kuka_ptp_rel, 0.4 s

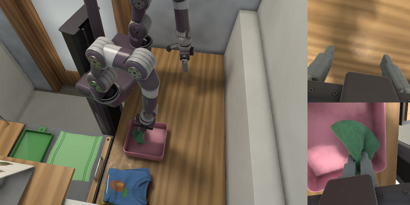R joints 2 13 59 108 -18 13 91, 240 -209 902, -23 -6 -97, -94 -24 23, 12. L joints 10 6 32 132 75 0 -71, 323 236 1004, 18 3 -98, 24 -97 1, 92. Torso joints 798. Base. Camera 525 -672 1957, -23 51 -83, 91 40 -1

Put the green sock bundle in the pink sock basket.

R: PTP_REL {A1 -0.60, A2 4.39, A3 1.87, A4 -5.22, A5 -0.92, A6 -0.99, A7 1.55}
R: GRIP(6.7)
